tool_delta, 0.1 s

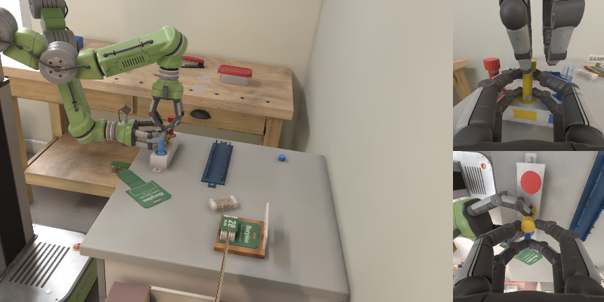R -125 565 1105, -1 99 -10, 100 0 -5, 17, tips 18 -17 146, 18 16 147, -18 5 142, -18 -6 142. L -128 608 1120, 100 0 2, 2 1 -100, 11, tips 18 12 145, 18 -15 146, -18 -15 147, -18 12 145. Base. Camera 679, 6 50 87, 99 -11 0

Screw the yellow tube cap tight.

R499499499500500502501t500499500i500501500m500502500r500498500 L500499498501500499501t500501500i500499500m500499500r500501500 B500500500
